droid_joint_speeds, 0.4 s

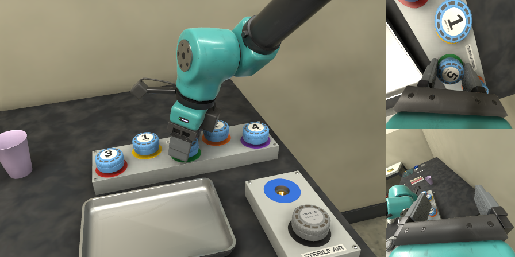R joints 0 7 142 7 -52 161, 522 -341 307, 99 -5 -15, -6 -99 -8, 94. L joints -29 62 84 -40 35 -135, 721 -103 55, 26 -6 -96, -23 -97 0, 51. Camera 624 459 442, 12 -84 -53, -99 -10 -6

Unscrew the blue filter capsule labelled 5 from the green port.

[0.00, 0.00, 0.00, 0.00, 0.00, 0.00, 0.00, -0.07, 0.10, -0.15, -0.17, 0.43, 1.67, 0.56]
